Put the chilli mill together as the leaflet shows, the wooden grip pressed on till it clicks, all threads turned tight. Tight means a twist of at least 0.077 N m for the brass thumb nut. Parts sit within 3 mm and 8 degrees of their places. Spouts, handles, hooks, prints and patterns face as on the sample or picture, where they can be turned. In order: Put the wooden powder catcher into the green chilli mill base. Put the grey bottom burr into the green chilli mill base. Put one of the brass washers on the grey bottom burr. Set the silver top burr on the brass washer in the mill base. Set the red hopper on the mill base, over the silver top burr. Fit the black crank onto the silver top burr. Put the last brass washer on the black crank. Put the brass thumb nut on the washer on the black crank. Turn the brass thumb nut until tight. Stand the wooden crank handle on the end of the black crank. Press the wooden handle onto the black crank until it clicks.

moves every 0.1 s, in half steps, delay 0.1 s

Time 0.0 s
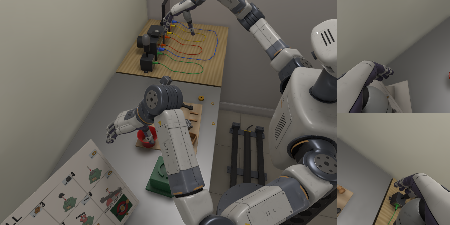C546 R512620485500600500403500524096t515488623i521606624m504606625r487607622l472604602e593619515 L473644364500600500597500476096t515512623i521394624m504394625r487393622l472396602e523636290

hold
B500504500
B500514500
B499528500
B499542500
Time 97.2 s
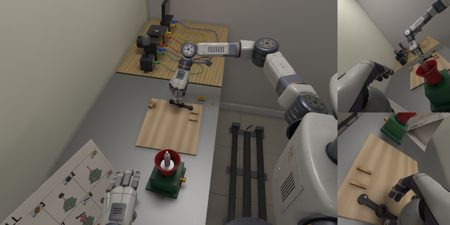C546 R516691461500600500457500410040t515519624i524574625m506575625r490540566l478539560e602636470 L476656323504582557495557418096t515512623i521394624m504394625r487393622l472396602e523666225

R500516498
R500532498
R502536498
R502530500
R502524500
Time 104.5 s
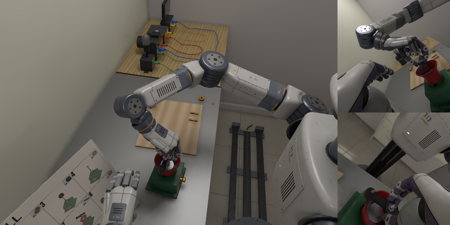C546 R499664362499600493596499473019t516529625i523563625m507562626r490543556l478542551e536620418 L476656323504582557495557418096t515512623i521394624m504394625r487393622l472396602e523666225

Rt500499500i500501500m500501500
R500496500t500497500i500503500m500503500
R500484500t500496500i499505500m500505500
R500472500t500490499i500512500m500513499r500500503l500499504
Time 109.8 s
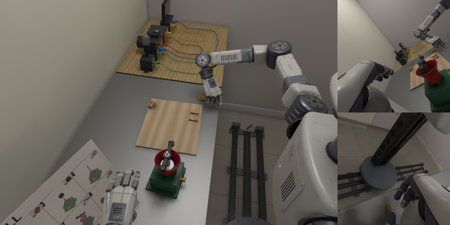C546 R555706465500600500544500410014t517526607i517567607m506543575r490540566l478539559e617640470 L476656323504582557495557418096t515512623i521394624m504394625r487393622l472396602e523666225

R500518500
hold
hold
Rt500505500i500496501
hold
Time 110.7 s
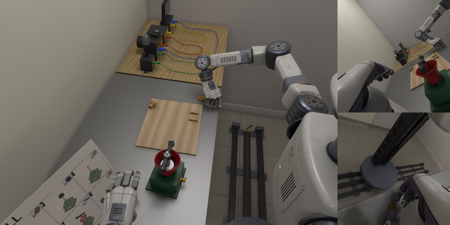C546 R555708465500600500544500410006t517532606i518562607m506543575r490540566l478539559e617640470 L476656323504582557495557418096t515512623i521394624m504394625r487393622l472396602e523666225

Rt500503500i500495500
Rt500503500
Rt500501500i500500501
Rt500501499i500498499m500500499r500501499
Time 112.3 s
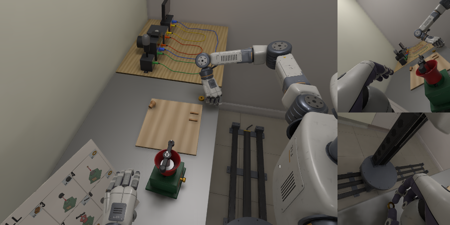C546 R555705465500600500544500410002t518534606i519558608m506544565r490541558l478541552e617640470 L476656323504582557495557418096t515512623i521394624m504394625r487393622l472396602e523666225

R483474470500512500500
R469460446500522500500
R457450426500532500500
R449442415500536500500
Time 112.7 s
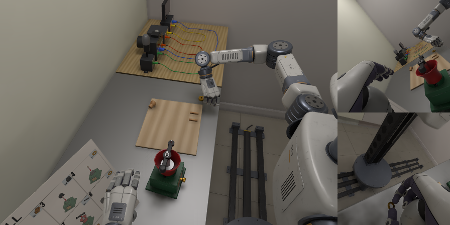C546 R549698455500600501530501405003t518534606i519558608m506545564r490542558l478541552e617639470 L476656323504582557495557418096t515512623i521394624m504394625r487393622l472396602e523666225

R449442413498536500500
R449442411498538500500e484484499
R449444413498538500500e482482499
R449444411498536500500t499503499i500495497r500501499e471480499
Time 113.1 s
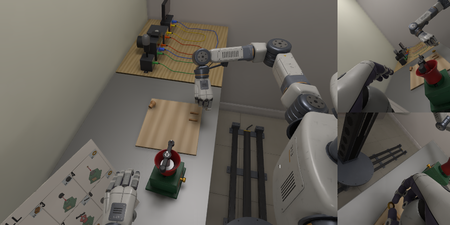C546 R539686437500600500505500400003t518534606i519558608m506545564r490542558l478541552e613636471 L476656323504582557495557418096t515512623i521394624m504394625r487393622l472396602e523666225

R447444412500538500500e465480498
R446444410500538500500e461474496
R448448409498538502500
R448450409498538502500
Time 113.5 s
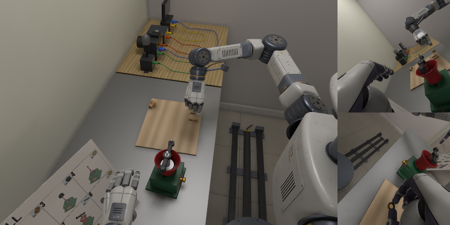C546 R529676421500600500482501402003t517533607i518558608m506545564r490542557l478541552e608633470 L476656323504582557495557418096t515512623i521394624m504394625r487393622l472396602e523666225

R446452408498538500500
R446454406500538500500
R445460404500538500500e434456479
R447464401498538502500e432446471
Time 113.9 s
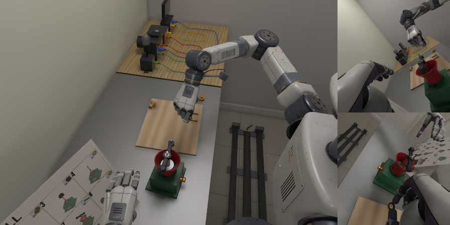C546 R517665399500600500453500412003t517533607i518558608m506545564r490542557l478541552e593624467 L476656323504582557495557418096t515512623i521394624m504394625r487393622l472396602e523666225

R447468401498538502500e429442463
R447474399500538502500e423440454
R447482399500536500500e419438443
R446490398500538500500e420436432
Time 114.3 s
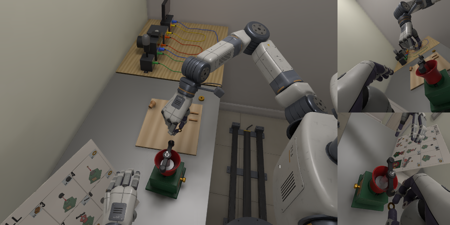C546 R506659379500600500432500427003t517533607i518558608m506545564r490542557l478541552e577611457 L476656323504582557495557418096t515512623i521394624m504394625r487393622l472396602e523666225

R454500410498534500500e432444432
R466508431498526502500
R481510461500516502500
R491506485
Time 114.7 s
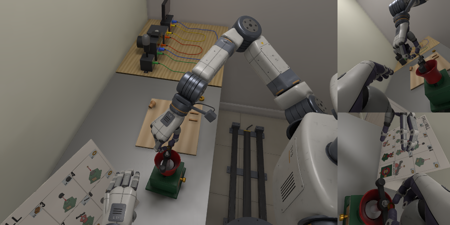C546 R498660364499600500420500440003t517533607i518558608m506545564r490542557l478541552e567604447 L476656322504582557495557418096t515512623i521394624m504394625r487393622l472396602e523666225

hold
hold
hold
R501502496500500498500
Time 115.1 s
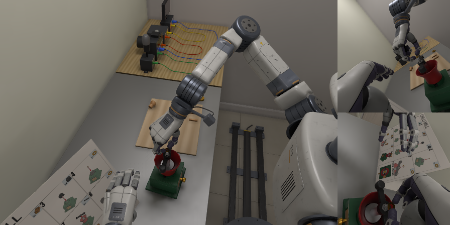C546 R498660363499600500419500441003t517533607i518558608m506545564r490542557l478541552e565603445 L476656323504582557495557418096t515512623i521394624m504394625r487393622l472396602e523666225

R501506496
R499508496
R500510500
R500510500
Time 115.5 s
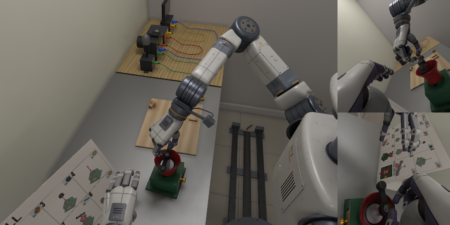C546 R498661363500600500419500441003t517533607i518558608m506545564r490542557l478541552e564603445 L476656323504582557495557418096t515512623i521394624m504394625r487393622l472396602e523666225

R500510500
hold
R500504500
hold
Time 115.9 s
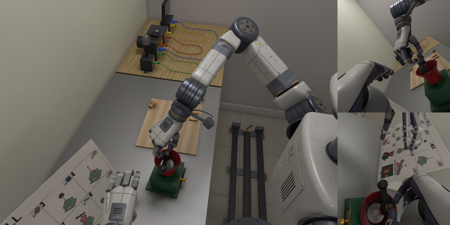C546 R498663363500600500419500441003t517533607i518558608m506545564r490542557l478541552e564604445 L476656323504582557495557418096t515512623i521394624m504394625r487393622l472396602e523666225

hold
hold
R500506500502500500500
R500512500
R500512500
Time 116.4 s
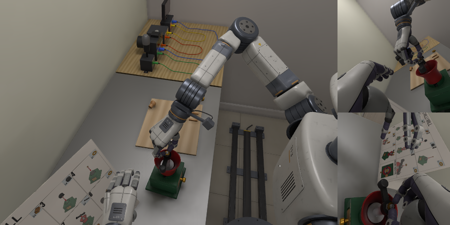C546 R498664363500600501419501441003t517533607i518558608m506545564r490542557l478541552e564604445 L476656323504582557495557418096t515512623i521394624m504394625r487393622l472396602e523666225

hold
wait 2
Rt500502499i500498499
R500498500t500501500i500499500
Rt500498500i500502500
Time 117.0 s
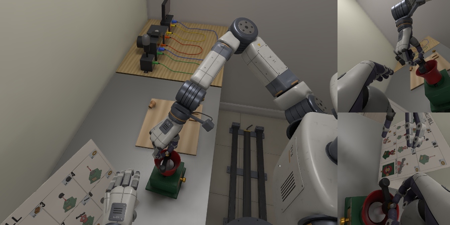C546 R498665363500600501419501441003t517533607i518558608m506545564r490542557l478541552e563604445 L476656323504582557495557418096t515512623i521394624m504394625r487393622l472396602e523666225

R500494500t500495501i499505500
R500480500t500492500i499510500m500499503r500500502l500500502
R500462500t500495499i499508500m500499506r500498503
R500454500m500499507r501497504l501498505
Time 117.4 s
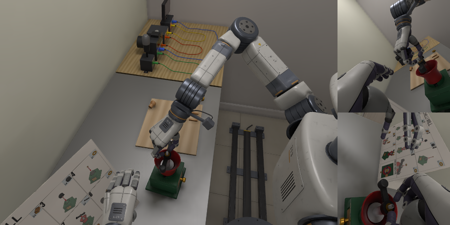C546 R498662363500600501419501441012t517527607i518565608m506544566r490542558l478541553e564604445 L476656323504582557495557418096t515512623i521394624m504394625r487393622l472396602e523666225

R500456500m500500506r500498504l500499503e509482494
R500472500m500500504r500498503l500500503
Rr500500502l500500502
Rr500500502
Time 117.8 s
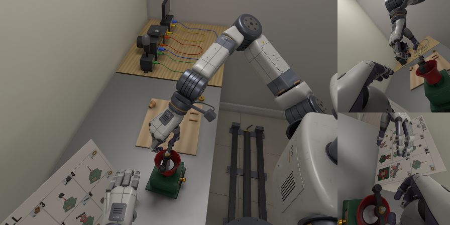C546 R498655363500600501419501441014t517526606i517568608m506543573r490539563l478540557e565601444 L476656323504582557495557418096t515512623i521394624m504394625r487393622l472396602e523666225

Rm500500501
Rr500500502l501500501
Rt500499501i500501502m500500501
Rt501494509i500509511m499501512
Rt500481517i501523517m498515535r500501500
Rt499470515i504532513m499537546r500501500l500500501
